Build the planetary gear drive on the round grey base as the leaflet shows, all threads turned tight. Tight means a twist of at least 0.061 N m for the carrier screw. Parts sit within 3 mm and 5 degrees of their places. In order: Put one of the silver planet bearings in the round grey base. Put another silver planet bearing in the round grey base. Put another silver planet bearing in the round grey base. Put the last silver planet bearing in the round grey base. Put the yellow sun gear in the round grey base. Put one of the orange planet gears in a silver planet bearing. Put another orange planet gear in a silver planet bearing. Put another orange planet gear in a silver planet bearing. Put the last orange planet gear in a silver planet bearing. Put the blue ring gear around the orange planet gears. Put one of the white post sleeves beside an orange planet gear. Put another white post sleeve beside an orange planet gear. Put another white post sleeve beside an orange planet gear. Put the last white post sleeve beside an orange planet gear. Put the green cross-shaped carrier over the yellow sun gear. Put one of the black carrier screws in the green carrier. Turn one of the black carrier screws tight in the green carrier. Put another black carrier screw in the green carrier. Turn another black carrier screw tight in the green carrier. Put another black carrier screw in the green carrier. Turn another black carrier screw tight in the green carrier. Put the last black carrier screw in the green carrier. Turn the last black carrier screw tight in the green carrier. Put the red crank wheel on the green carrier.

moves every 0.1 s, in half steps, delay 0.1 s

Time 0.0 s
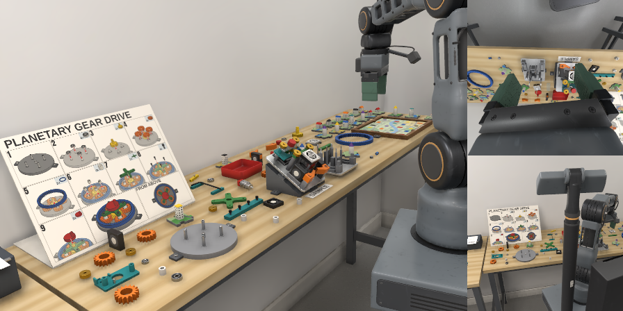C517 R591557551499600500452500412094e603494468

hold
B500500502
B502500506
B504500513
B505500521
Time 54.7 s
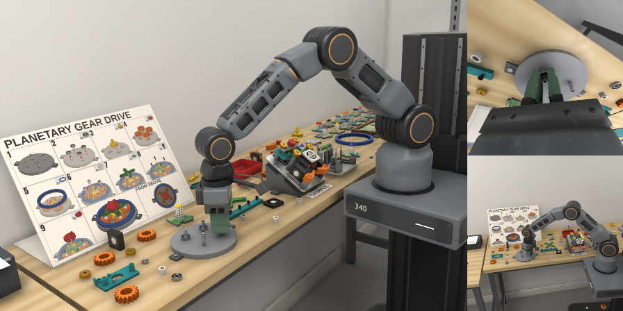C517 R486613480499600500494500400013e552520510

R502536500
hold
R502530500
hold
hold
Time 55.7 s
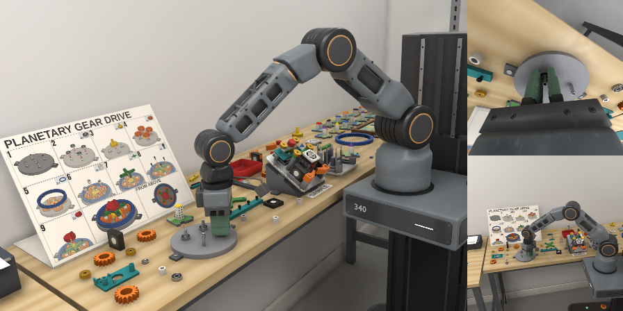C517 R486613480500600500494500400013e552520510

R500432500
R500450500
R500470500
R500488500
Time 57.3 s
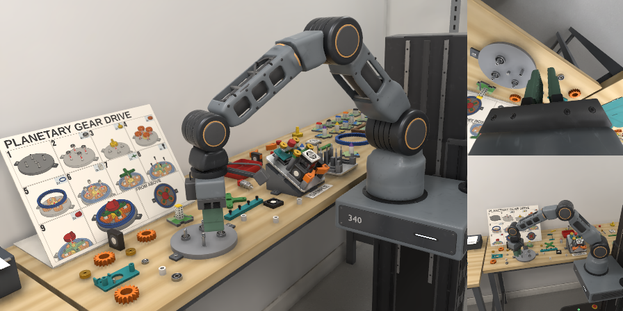C517 R485598453500600500507500400013e551514494

hold
R500502498
hold
hold
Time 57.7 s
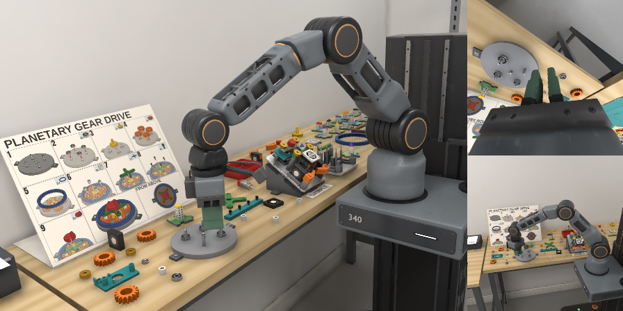C517 R485597455500600500506500400013e551514495

R485500492
R469500481500500500514
R442504467
R426508456500500500518
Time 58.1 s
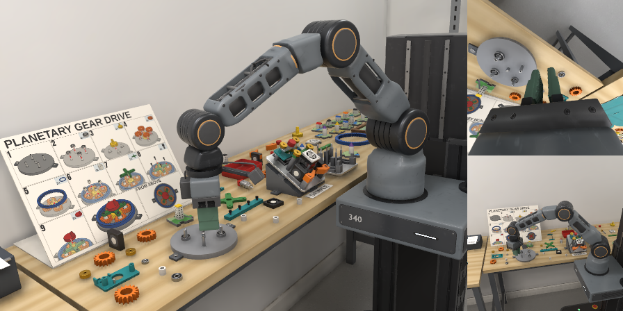C517 R481597453500600500506500400013e548517493

R427534458
R442558467
R467558481
R489542494
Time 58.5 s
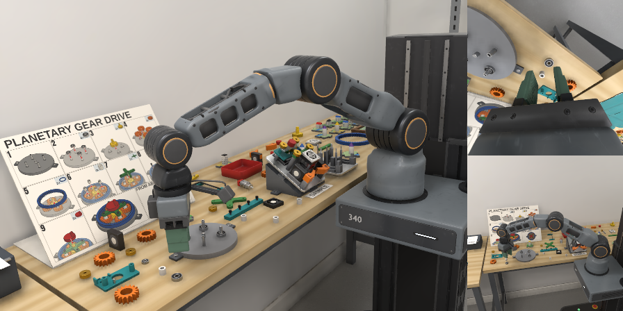C517 R467604444501600500506500400031e537535486

R500522500
R500508500
hold
hold
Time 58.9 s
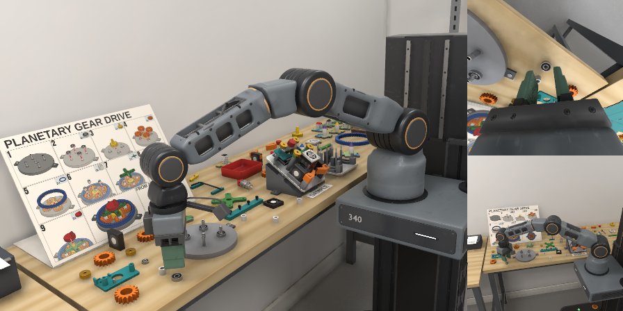C517 R465610443500600500506500400031e535539485

R500508500
R500518498
R500530498
R500534498
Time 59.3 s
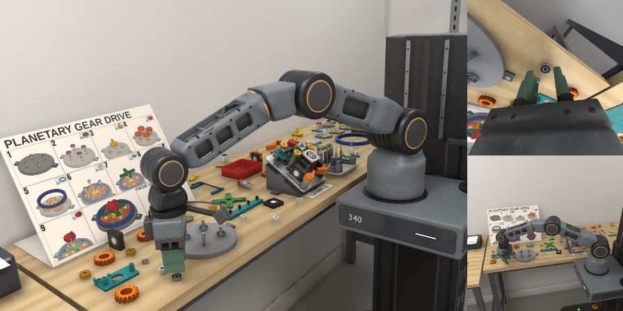C517 R465612443500600500506500400031e535540485

R502530500
R502524500
R500516500
R498510500
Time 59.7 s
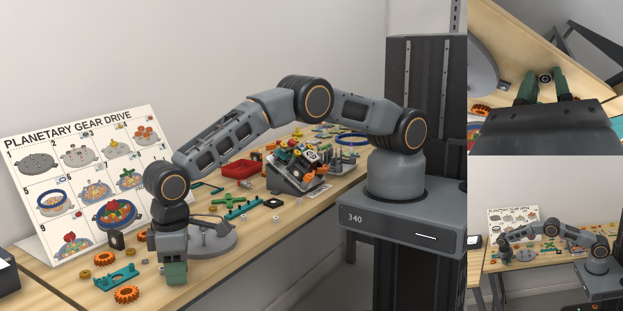C517 R465619443500600500506500400031e534542485

hold
R500504500500500500479
hold
hold
hold
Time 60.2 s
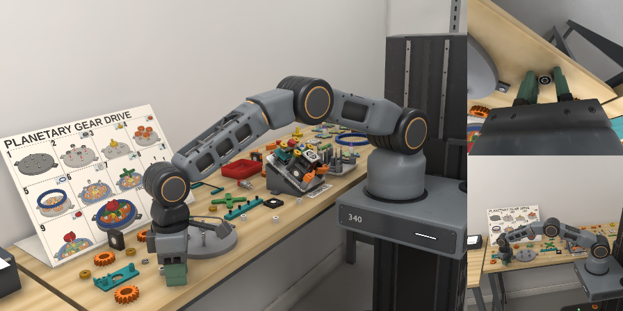C517 R465619443500600500506500400031e534543485

hold
hold
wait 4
R500498500
R500492500
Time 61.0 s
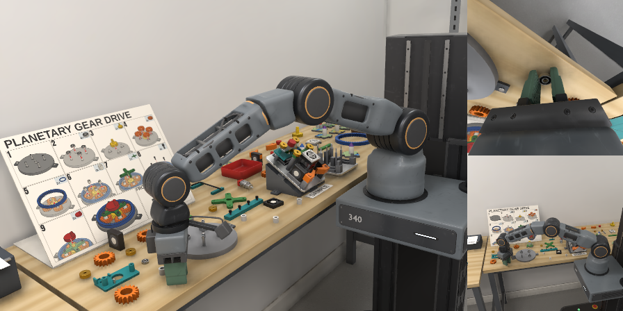C517 R465619443500600500506500400021e534543484

R500478500
R500460502
R504434513
R512416528
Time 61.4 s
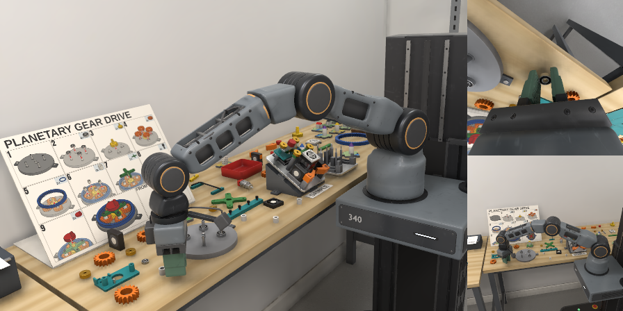C517 R465613443500600500506500400021e535541485

R526426557
R538456583
R544480596
R542496592
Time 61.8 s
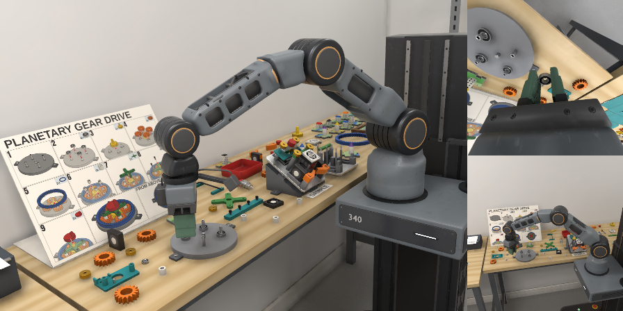C517 R472600457500600499506500400021e541525493

R529512563
R515522535
R506518513
hold
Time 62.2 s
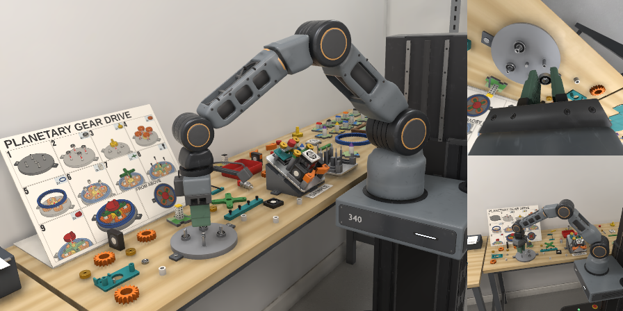C517 R477602469500600500506500400021e546516500

hold
hold
R500512500
R500522500
R500526500
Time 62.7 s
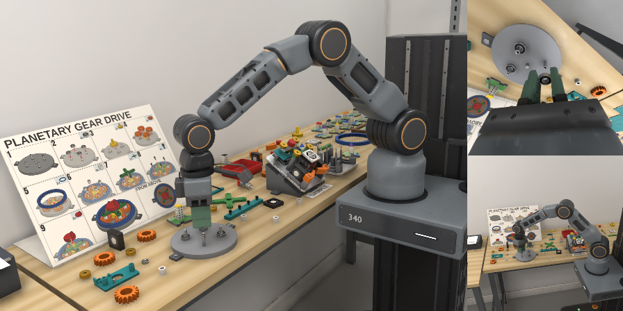C517 R477603469500600500506500400021e546516500

R500524500
R502516500
hold
hold
